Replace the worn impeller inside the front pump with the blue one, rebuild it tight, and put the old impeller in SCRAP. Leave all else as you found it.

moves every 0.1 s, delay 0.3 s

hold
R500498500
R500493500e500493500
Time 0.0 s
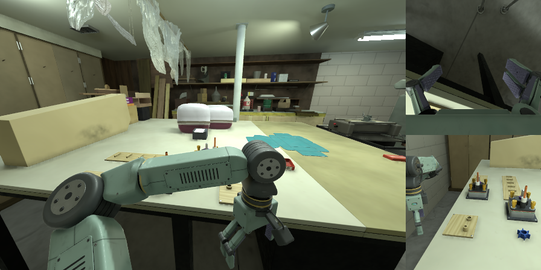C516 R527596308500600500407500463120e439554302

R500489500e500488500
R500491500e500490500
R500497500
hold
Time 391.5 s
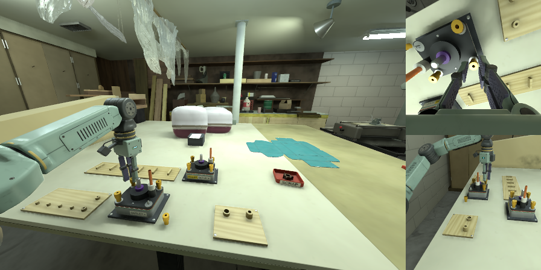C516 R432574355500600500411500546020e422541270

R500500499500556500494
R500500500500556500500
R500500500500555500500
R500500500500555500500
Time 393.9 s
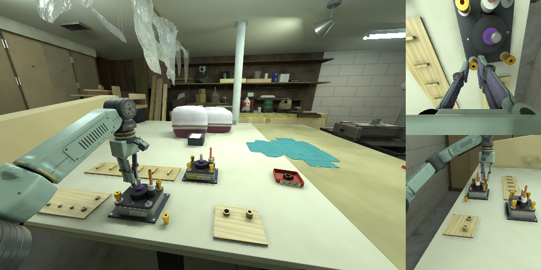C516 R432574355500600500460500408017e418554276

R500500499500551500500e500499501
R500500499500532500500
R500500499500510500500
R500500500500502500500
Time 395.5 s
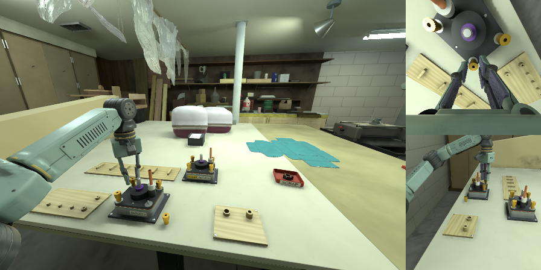C516 R432574355500600500428500431024e418550274

R500500500500518500500
R500500500500542500500
R500500500500551500500
R500500500500552500494
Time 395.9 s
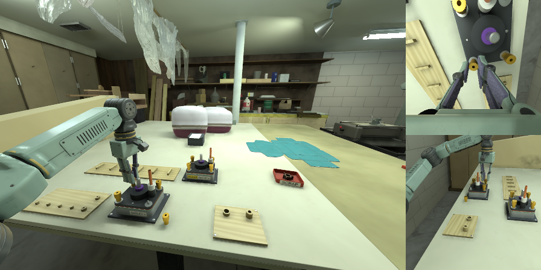C516 R432574355500600500465500406018e420547272

R500500500500553500500
R500500500500549500500
R500500500500530500500
R500500500500511500500
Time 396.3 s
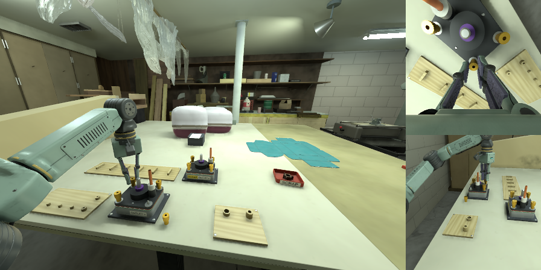C516 R432574355500600500413500451018e418552274

hold
hold
R500500500500499500510
R500500500500494500506
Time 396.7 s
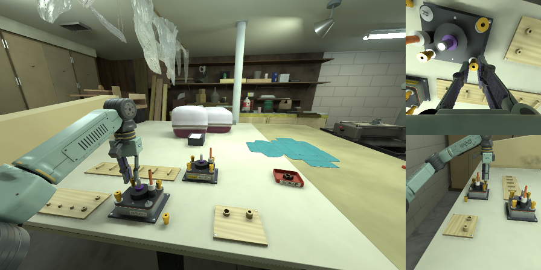C516 R432574355500600500400500496018e417554276

R500500500500476500500
R500500500500457500500e503489494
R500500500500448500500
R500500500500446500500
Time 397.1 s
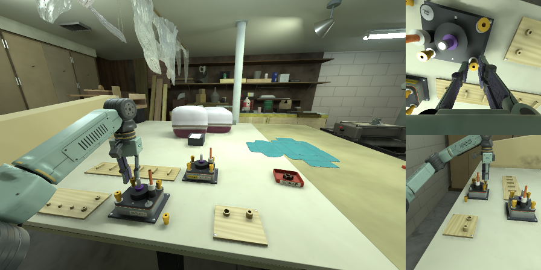C516 R432574355500600500400500492024e417554276

R499500500500446499500
R499499500500445499500
R500500500500446500500
R500500500500446500500
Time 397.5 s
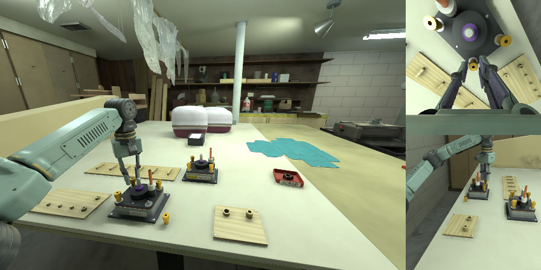C516 R432574355500600500430500428024e419550274

R500500500500446500500e502495497
R500500500500446500500e500499499
R500500500500445500500e499502501
R500500500500447500500
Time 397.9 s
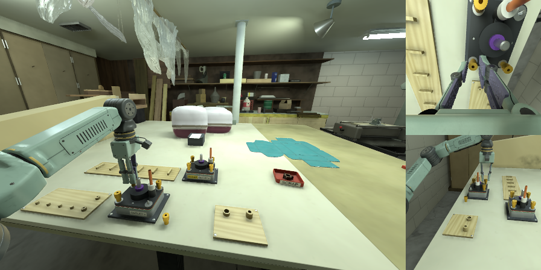C516 R431574355500600500506500400024e421545271

R501500500500446500500e500500500
R500499500500447500500
R500500500500446500500e498503501
R500500500500446500500
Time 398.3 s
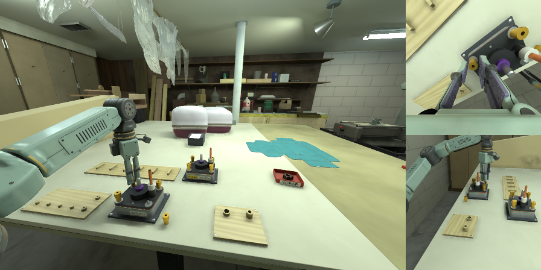C516 R432574355500600500578500437024e421544271

R500501500500447500500e500500500
R500500500500445500500e500501500
R500500500500447500500e499502501
R500500500500447500500e500500501
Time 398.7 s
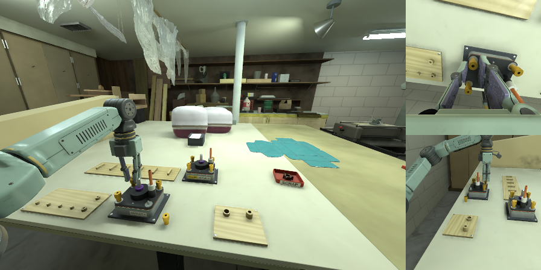C516 R432574355500600500599500512024e421544271

R500500500500446500500e501498499
R500500500500446500500e500500500
R500500500500446500500e500500500
R500500500500447499500e499502501
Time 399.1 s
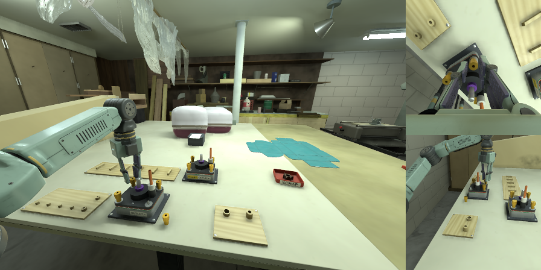C516 R432574355500600500558500582024e421545271

R500500500500447499500
R500500500500446500500e500500500
R500500500500445500500
R500500500500450500490e503494498
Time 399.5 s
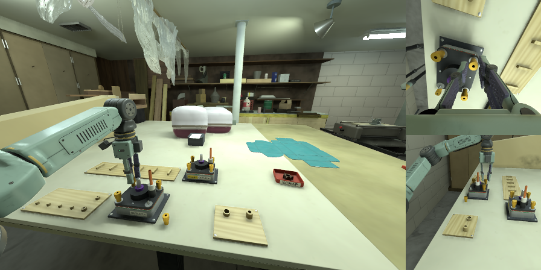C516 R432574355500600500479500598024e421545271

R500499500500467500500
R500500500500486500500
hold
hold
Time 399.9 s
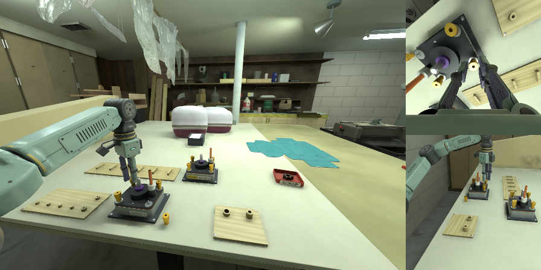C516 R432574355500600500416500553024e421543270

hold
R500501499500500500494
hold
hold
R500501499499522500490
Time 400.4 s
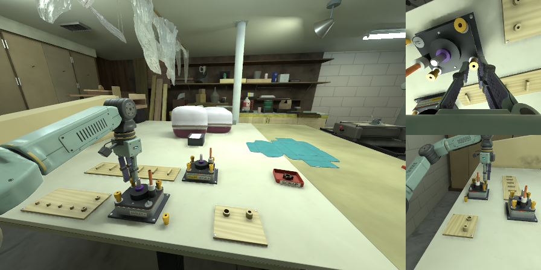C516 R432574355500600500410500543018e422542270

R500501499499544500500
R500501499500550500500
R500501499500552500500
R500501499500552500500
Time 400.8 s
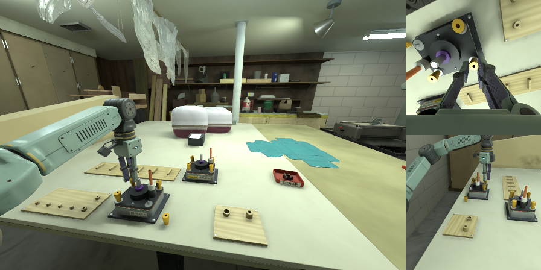C516 R432574355500600500416500554017e421543270

R500501499500553500500
R500501500500551500500
R500501500500551500500
R500501500500545500500
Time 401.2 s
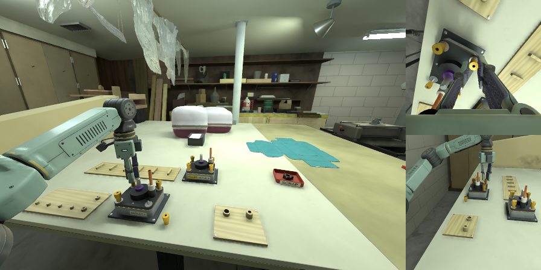C516 R432574355500600500478500597017e419548272

R500501500500537500500
R500501500500534500500
R500501500500533500500
R500501500500533500500e499503500
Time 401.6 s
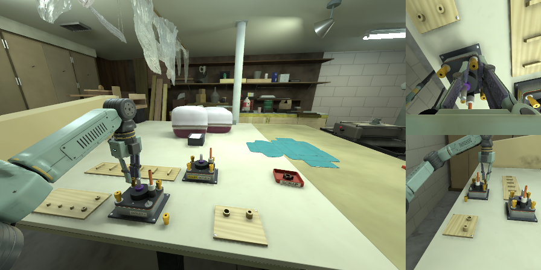C516 R431574355500600500548500588017e418552275

R500501500500534500500
R500501500500533500500e500499499
R500501500500533500500
R500501500500533500500e500500499
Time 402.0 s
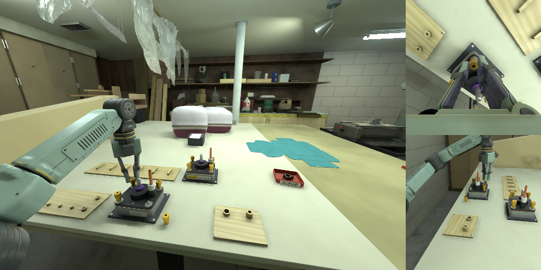C516 R431574355500600500585500553017e417554276

R501501500500533500500
R501501500500533500500e500500499
R501500500500533500500
R501500500500533500500e500500499
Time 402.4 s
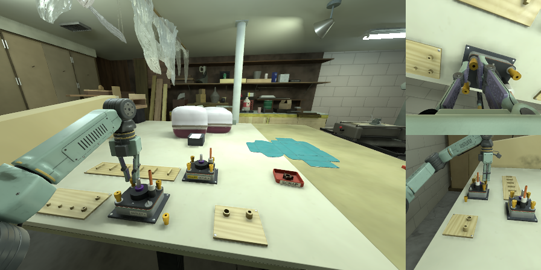C516 R431574355500600500600500506017e417554276

R501500500500532500500
R501500500500524500500
R501500500500517500500e500499498
R501500500500513500500
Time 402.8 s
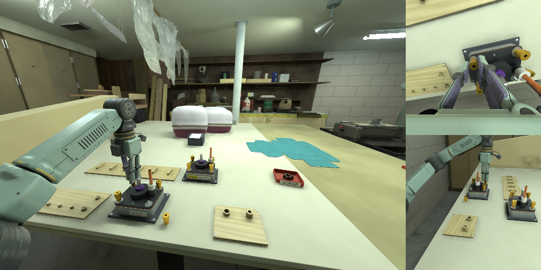C516 R431574355500600500591500458017e418554276

R501500499500511500500
R501500499500512500500
R501501499500512500500
R501501499500512500500e500499499
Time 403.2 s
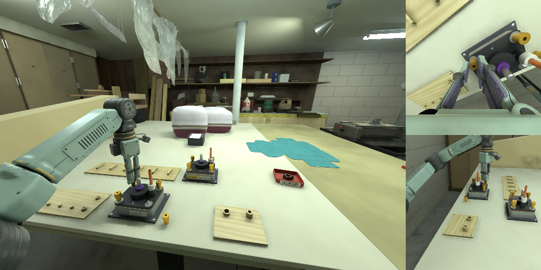C516 R431574355500600500576500435017e418554276

R501500499500512500500
R501500499500511500500
R500500500500500500500
hold
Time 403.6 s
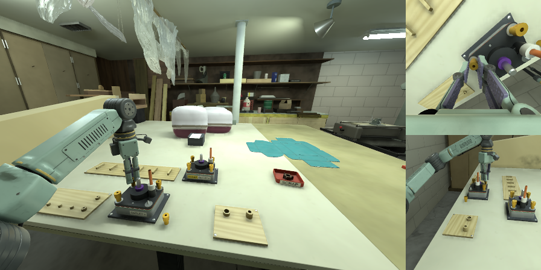C516 R431574355500600500564500423017e417554276

hold
hold
hold
R500500500500501500500
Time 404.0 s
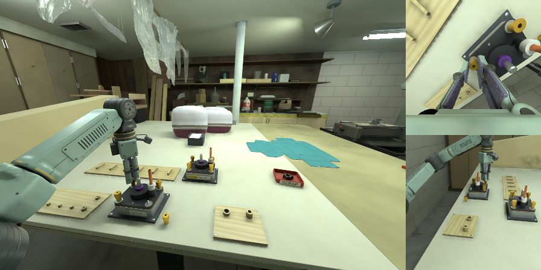C516 R431574355500600501560501420017e417554276

R500500500500513500500
R501500499499526500500e501499500
R501500499499532500500
R501500499500532500500e500499500
R500500499500533499500
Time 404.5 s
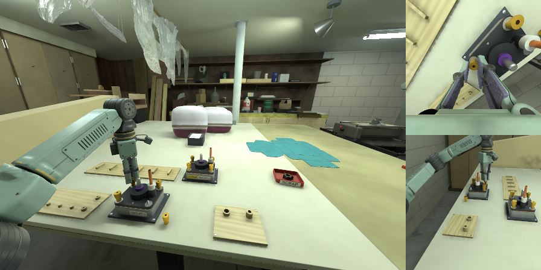C516 R431574355500600501549501413017e417554276

R500500500500532500500e500499500
R501500500499533500500
R501500500500530500500e500499500
R500500500500519500500
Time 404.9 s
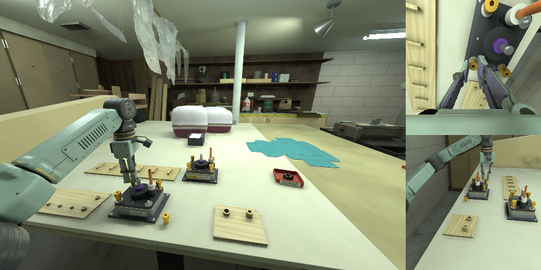C516 R431574355500600500504500400017e417554276

R500500500500507500500
hold
hold
R500500499500501500510
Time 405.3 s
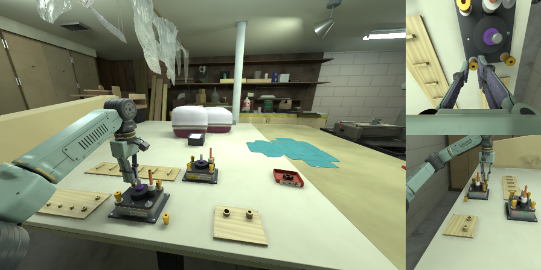C516 R432574355500600500471500404017e417554276

R500500499500501500506
hold
hold
hold
hold
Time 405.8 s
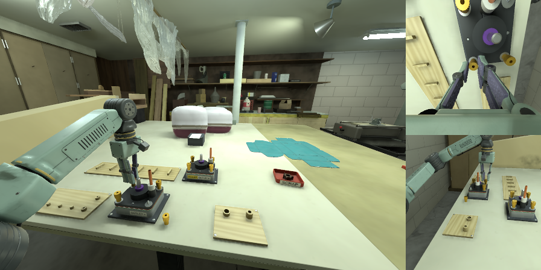C516 R432574355500600500470500405022e417554276

R500492500e504492500
R500484499e508485498
R502484493500498500500e505486493
R504490485500494500506e499491487
R507496473500489500500e492494475
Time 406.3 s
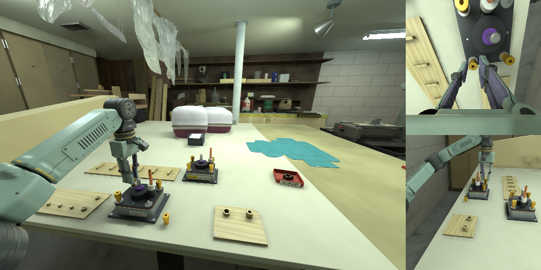C516 R432573355500600500470500405023e418553276

R510501462500485500500
R512503456500483500500
R515504456500482499500
R522506464499482499500
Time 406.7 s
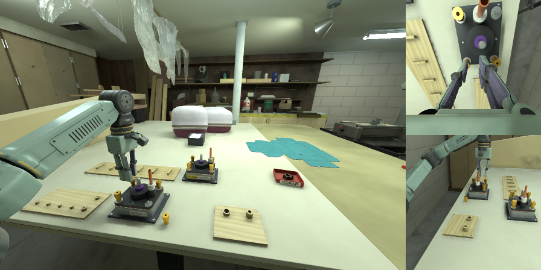C516 R433568348500600500479500402023e418548269

R531509473499481499500
R539512485499480499500
R544514495499480499500e504496506
R546515500499481499500e501505520
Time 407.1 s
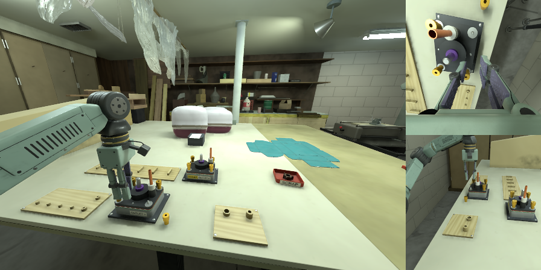C516 R440570330500600501505501400029e414546252

R544514501500483499500e501506523
R534510501500487500500e503501517
R521506500500492500500e502501512
R511504501500496499500e500503508
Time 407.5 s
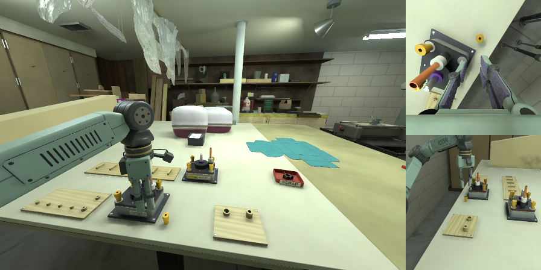C516 R458576326500600500534500406029e415545253

Re499503503
R500500500
hold
hold
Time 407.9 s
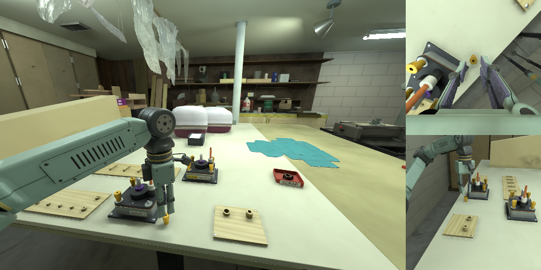C516 R469579327500600500547500412029e416545259

hold
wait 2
R500505500
R501510501
R500512501
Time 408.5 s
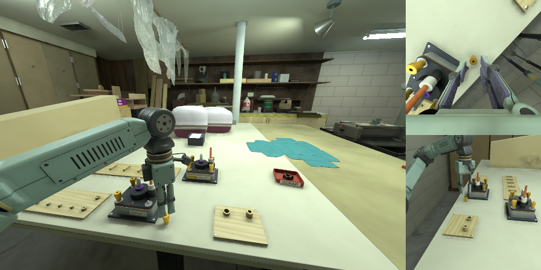C516 R469579327500600500547500412029e416546259

R500511501
R500510500
R500508500
R500505500
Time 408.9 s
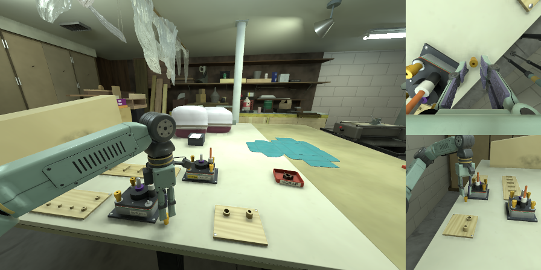C516 R469583327500600500547500412029e415547259

hold
hold
R500499500500500500484
hold
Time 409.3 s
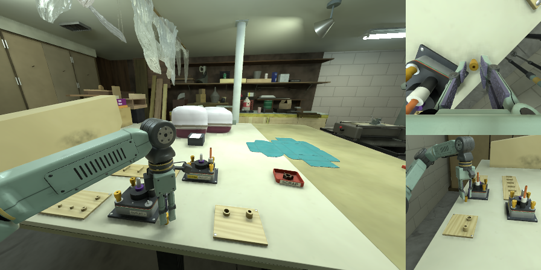C516 R469586327500600500547500411029e414548259

hold
hold
hold
hold
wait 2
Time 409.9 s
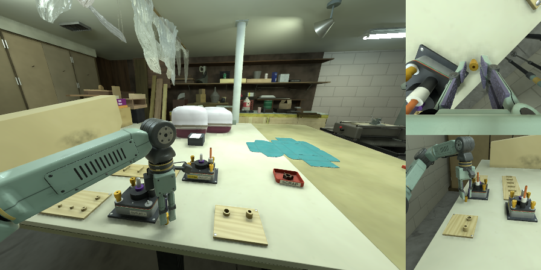C516 R469586327500600500547500411029e414548259

hold
hold
R500500500500500500494
hold
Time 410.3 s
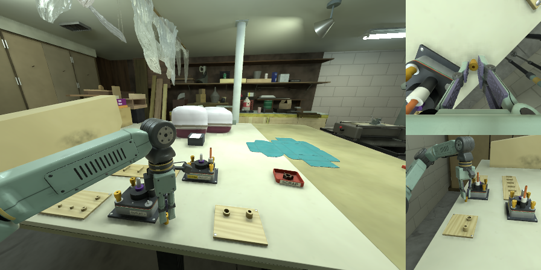C516 R469586327500600500547500411018e414548259

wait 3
R500492500
R500482500
R500474500
R500470500
R498472501500499501500
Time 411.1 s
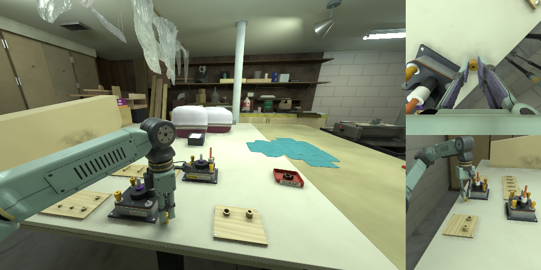C516 R469585327500600500547500412018e414548259

R496475502500496500500
R493483503500486500500e504495501
R491492503500476500500e501499500
R487498505500467500500e500499497
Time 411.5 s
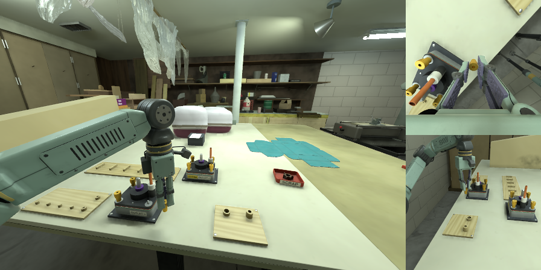C516 R469573327500600500547500412018e417543260

R484500506500461500500e499499496
R482500507500458500500e499499496
R482500507500457501500e499500497
R484500506500460501500e498503500
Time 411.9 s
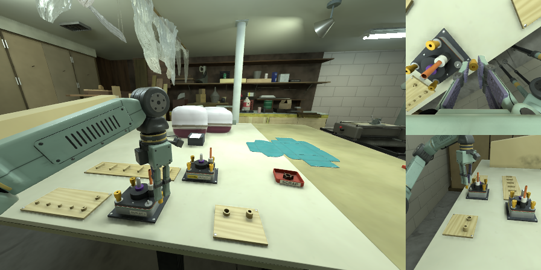C516 R465568329500600500574500432018e418541259

R487501505500465500500e498503500
R491502504500476500500e499500498
R494503502500488500500e500499498
R497505501500495501500
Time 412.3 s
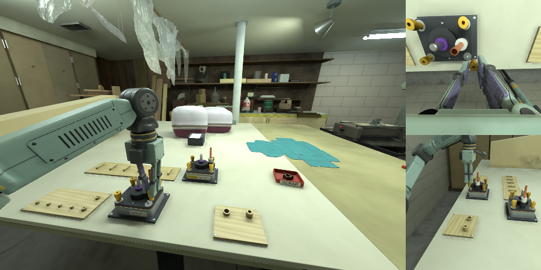C516 R457568332500600500599500489018e418542259

R498507501
hold
R500501500
hold
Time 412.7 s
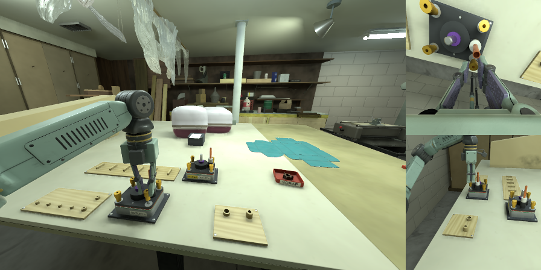C516 R454570333500600500599500514018e417542258

R500500500
hold
R500502500
R500503500
R500504501500500499500
